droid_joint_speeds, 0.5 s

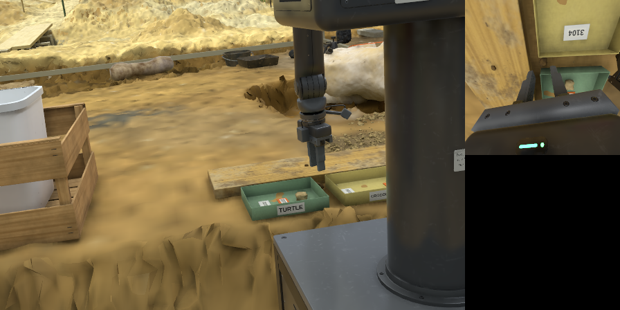R joints -7 95 -5 73 10 10 -103, 601 22 73, 5 -4 -100, -98 -19 -4, 33. Camera -752 417 531, 95 -12 -28, -15 -98 -10

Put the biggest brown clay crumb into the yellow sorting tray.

[0.04, 0.03, 0.00, -0.08, 0.20, 0.14, -0.02, 0.70]
